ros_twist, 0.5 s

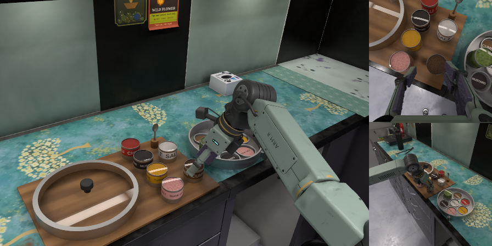R 738 242 919, 42 11 -90, 26 -97 0, 64. Camera 310 769 1440, 59 -63 -51, -70 -71 7

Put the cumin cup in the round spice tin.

twist: {linear: {x: 0.002, y: 0.000, z: -0.043}, angular: {x: 0.00, y: 0.01, z: 0.01}}
gripper: {position: 0.047}
